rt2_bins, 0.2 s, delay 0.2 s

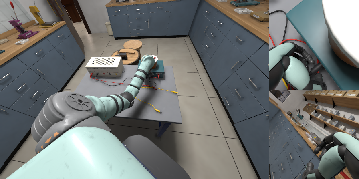R 488 -361 193, 61 8 -79, 79 -7 61, 14, tips 14 21 91, 14 58 92, 6 36 62. L 592 331 34, 50 -39 -78, 41 -69 60, 15, tips 14 -20 91, 14 -58 91, 6 -36 58. Base. Head 40 47. Camera 124 51 588, 41 44 -80, 64 -77 -9

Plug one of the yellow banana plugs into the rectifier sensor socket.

0 128 128 128 128 128 128 211 128 128 128 128 128 128 128 128 128 115 130 145 128 128 126 211 128 128 128 128 128 128 128 128 128 128 128 128 128 128
